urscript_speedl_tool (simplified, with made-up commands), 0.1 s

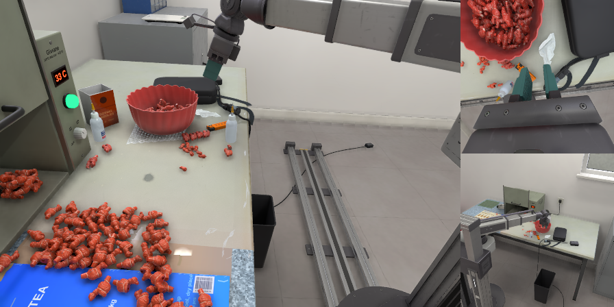R -40 246 784, -34 94 3, 5 -1 100, 24. Camera 1148, 3 55 84, 100 -5 0

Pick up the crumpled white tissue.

speedl(in_tool([0.074, 0.095, 0.008, 0.02, 0.23, 0.25]), a=5)
rq_move(191)
